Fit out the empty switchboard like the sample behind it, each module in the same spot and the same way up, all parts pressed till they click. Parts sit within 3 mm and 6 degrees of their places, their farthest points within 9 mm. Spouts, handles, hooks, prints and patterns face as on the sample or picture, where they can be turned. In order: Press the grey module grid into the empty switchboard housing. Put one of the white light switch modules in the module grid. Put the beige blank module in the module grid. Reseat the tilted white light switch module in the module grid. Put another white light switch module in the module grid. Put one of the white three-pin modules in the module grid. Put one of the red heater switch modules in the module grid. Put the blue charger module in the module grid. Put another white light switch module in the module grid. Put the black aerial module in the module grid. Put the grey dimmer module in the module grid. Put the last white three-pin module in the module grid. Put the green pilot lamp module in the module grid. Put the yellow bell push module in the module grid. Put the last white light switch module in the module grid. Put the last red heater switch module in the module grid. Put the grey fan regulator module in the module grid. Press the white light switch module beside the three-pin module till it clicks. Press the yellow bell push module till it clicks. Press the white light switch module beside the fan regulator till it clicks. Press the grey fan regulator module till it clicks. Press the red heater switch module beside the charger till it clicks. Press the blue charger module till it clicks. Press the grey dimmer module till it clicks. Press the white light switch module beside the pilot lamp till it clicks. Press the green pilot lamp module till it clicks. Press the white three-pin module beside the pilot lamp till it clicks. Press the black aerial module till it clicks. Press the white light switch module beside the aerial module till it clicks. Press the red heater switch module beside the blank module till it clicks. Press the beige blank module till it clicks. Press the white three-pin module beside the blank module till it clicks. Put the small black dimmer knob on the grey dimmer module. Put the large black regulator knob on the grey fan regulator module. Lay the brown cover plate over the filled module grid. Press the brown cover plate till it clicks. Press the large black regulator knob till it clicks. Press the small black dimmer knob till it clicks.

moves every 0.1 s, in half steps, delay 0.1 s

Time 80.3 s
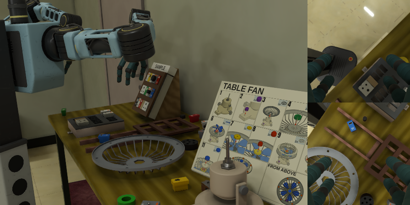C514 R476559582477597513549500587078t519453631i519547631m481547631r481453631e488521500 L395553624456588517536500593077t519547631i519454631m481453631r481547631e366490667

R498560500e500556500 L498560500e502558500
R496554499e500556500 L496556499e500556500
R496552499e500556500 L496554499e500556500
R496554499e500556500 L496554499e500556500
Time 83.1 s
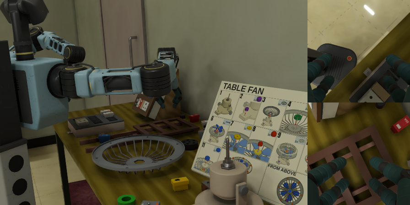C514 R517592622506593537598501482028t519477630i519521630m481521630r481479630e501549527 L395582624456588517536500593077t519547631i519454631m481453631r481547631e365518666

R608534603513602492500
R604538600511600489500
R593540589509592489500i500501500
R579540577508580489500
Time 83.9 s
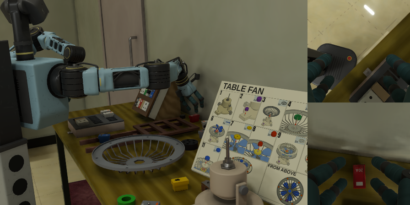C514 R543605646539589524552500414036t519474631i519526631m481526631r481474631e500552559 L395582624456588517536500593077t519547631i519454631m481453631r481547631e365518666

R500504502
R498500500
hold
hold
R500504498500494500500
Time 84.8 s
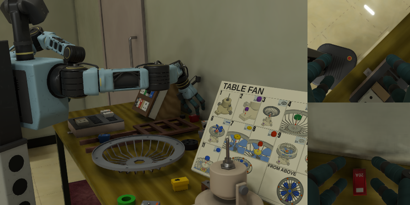C514 R544608646539588526555500417036t519474631i519526631m481526631r481474631e500554559 L395582624456588517536500593077t519547631i519454631m481453631r481547631e365518666

hold
hold
hold
hold
R498500500t500513500i500488500m500488500r500512500e499492506
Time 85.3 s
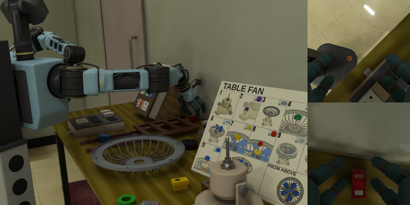C514 R544610646539588526556500417036t519474631i519526631m481526631r481474631e500554558 L395582624456588517536500593077t519547631i519454631m481453631r481547631e365518666

R498502500e499492506
R498502500t500506500i500494500m500494500r500506500e499500508
Rt500505498i500491497m500491497r500509497e499502506
Rt500509495i500485493m500483493r500517493
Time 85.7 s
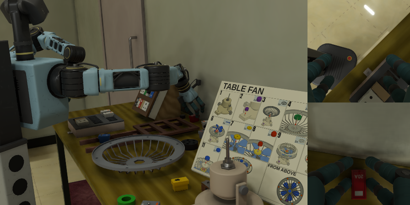C514 R544611646539588526556500417016t519484631i519517631m481519632r481481632e500553559 L395582624456588517536500593077t519547631i519454631m481453631r481547631e365518666

Rt500515493i500477489m500475488r500525488
Rt500512494m500474488r500525488
R496494499t500507497m500475488r500525488
R496474499t500501500i500497499m500483493r500517493
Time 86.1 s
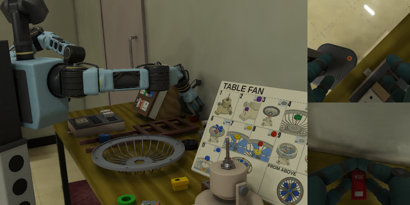C514 R544611646539588526556500417000t519493627i519504626m481517631r481483631e500553559 L395582624456588517536500593077t519547631i519454631m481453631r481547631e365518666

R490450497500494500500t500494502i500507503m500493498r500507498
R463434487500468500500t500492503i500510504m500496499r500504499
R431432475500438500500t500494502i500509503
R406442464500414500500t500503499i500497498m500486495r500514495
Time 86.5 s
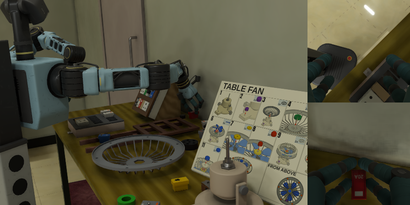C514 R541604646536588530563500422007t519487630i519510629m481518631r481482631e502551553 L395582624456588517536500593077t519547631i519454631m481453631r481547631e365518666

R390452459500402500500t500511495i500484492m500477490r500523490
R384462459500396500500t500514494i500481491m500474488r500526488e501492417 Le500502500
R382470462498394500500t500509496
R379474466500394500500t500501500i500498499m500483493r500517493
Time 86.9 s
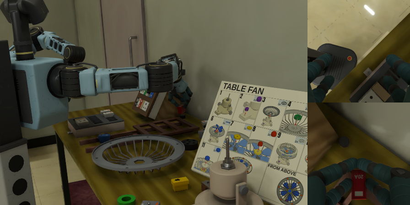C514 R523596639516588544594499466000t519493627i519504626m481517631r481483631e502550538 L395582624456588517536500593077t519547631i519454631m481453631r481547631e365518666

R379478468500394502500t500494502i500508503m500493497r500507497
R377480472500392502500t500492503i500511504m500496499r500504499
R378482476498392502500t500494502i500509503
R377482482498392502500t500503499i500497499m500486495r500514495
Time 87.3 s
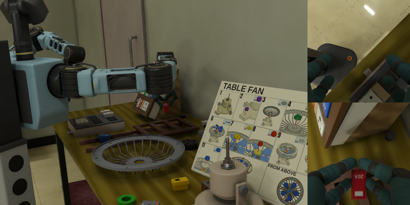C514 R503593634489588546597499526008t519487630i519511629m481518631r481482631e502550533 L395582624456588517536500593077t519547631i519454631m481453631r481547631e365518666

R377484486500394502500t500511495i500484493m500477490r500523490e506498535
R376488490500392502500t500513494i500481490m500474487r500526487e505498553
R376490494500392502500t500509496i500486493r500525488e505500569
R377492500498392502500t500504498i500494496m500479490r500521490e503502587
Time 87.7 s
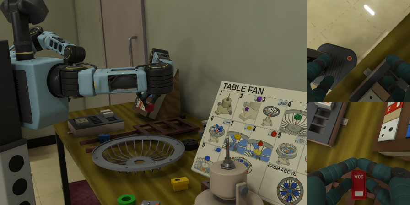C514 R483590632465589531565499576000t519493627i519504626m481517631r481483631e502550540 L395582624456588517536500593077t519547631i519454631m481453631r481547631e365518666

R378494504498394502500t500497502i500503502m500488496r500512496e495502598
R380498509500394502500t500492503i500511504m500496499r500504499e488504609
R384502511500398502500e479506616
R394508512500408502500t500498501i500504501m500491497r500509497e474504609
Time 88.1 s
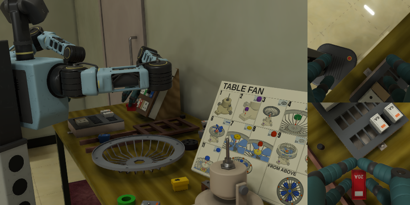C514 R463590632454589505509500600005t519488629i519509628m481518631r481482631e501550557 L395582624456588517536500593077t519547631i519454631m481453631r481547631e365518666

R408514510500420500500t500508497i500490495m500481492r500518492
R430524507500440500500t500514494i500480490m500474487r500526487
R453530504500460500500t500511495i500483492
R476524501500478500500t500506497i500490495m500475488r500525488
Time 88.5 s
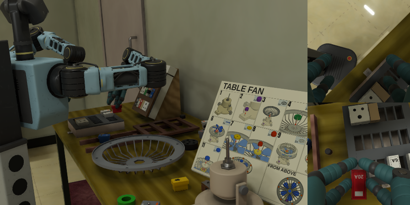C514 R449593633456588484466500594000t519493627i519504625m481517631r481483631e496551570 L395582624456588517536500593077t519547631i519454631m481453631r481547631e365518666

Rt500500499i500499500m500483494r500517494
R496504499t500494502i500508503m500493498r500507498
R498500500t500492503i500511504m500496499r500504499
hold
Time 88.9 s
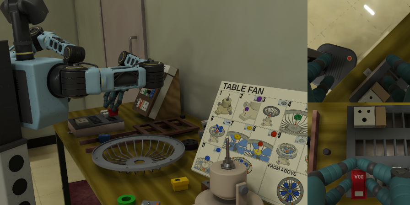C514 R447595633457588481460500591001t519489628i519507627m481517631r481482631e496552572 L395582624456588517536500593077t519547631i519454631m481453631r481547631e365518666

Rt500503499i500497499m500486495r500514495
Rt500511495i500484493m500477490r500523490
Rt500513494i500481490m500474487r500526487
Ri500486493r500525488
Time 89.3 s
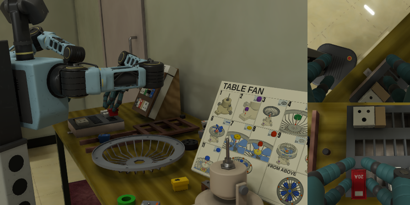C514 R447595633457588481460500592000t519492627i519505626m481517631r481483631e496552572 L395582624456588517536500593077t519547631i519454631m481453631r481547631e365518666

Rt500501500i500497499m500482493r500518493
R496506499t500495502i500507503m500492497r500508497
R494512499t500492503i500511504m500496499r500504499
R494520499500502498500i500509503
R494522497t500502500i500497499m500486495r500514495
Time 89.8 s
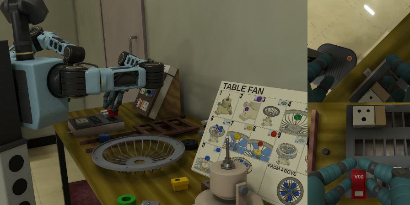C514 R447596633457588481460500592007t519487629i519511628m481518631r481482631e496553572 L395582624456588517536500593077t519547631i519454631m481453631r481547631e365518666

R496524497t500511496i500484493m500477490r500523490
R498522500t500513494i500481490m500474487r500526487
R500522500t500509496i500487493r500525488
R498522500t500504498i500494497m500478490r500521490
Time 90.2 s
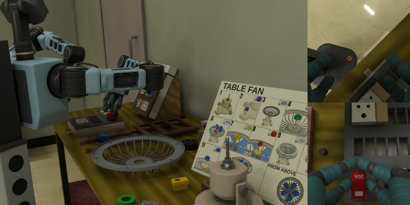C514 R446600633458589482461500592000t519492627i519504625m481517631r481483631e496555572 L395582624456588517536500593077t519547631i519454631m481453631r481547631e365518666

R498522498t500497502i500504502m500488496r500512496
R498520498t500492503i500511504m500496499r500504499
hold
Rt500498500i500504501m500491497r500508497
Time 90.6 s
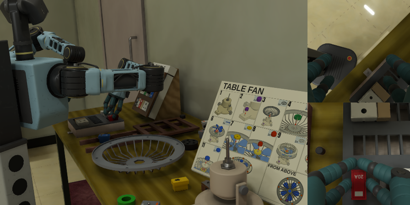C514 R446604633458589482461500592005t519488629i519509628m481518631r481482631e496556572 L395582624456588517536500593077t519547631i519454631m481453631r481547631e365518666

Rt500508497i500490496m500481493r500518493
Rt500514494i500481491m500474488r500526488
Rt500511495r500525488
Rt500506497i500490494m500475488
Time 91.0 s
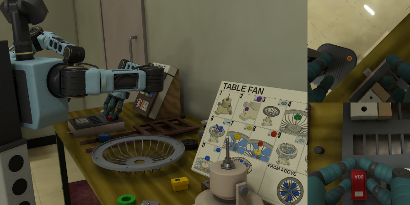C514 R446604633458589482461500592000t519493627i519504626m481517631r481483631e496556572 L395582624456588517536500593077t519547631i519454631m481453631r481547631e365518666

Rt500503498i500494496m500478490r500522490
Rt500492502i500507502m500491496r500508496
Rt500480504i500522505m500507500r500493500
Rt500478504i500526505m500513500r500487500
Rm500514501r500486501
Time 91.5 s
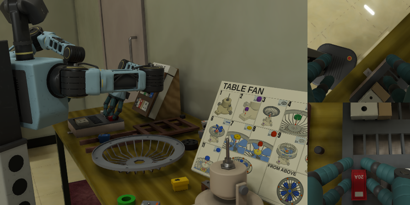C514 R446604633458589482461500592027t519476631i519520630m481522631r481478630e496556572 L395582624456588517536500593077t519547631i519454631m481453631r481547631e365518666

Rm500509500r500491500
Rt500498500m500503500r500496500
hold
hold
R498498500t500501500i500499500r500501500
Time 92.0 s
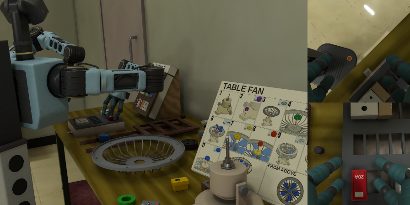C514 R446604633458589482461500592043t519470631i519530631m481530631r481470631e496556572 L395582624456588517536500593077t519547631i519454631m481453631r481547631e365518666

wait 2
R498494498
R498488498
R498478498
R498470500
R498472500
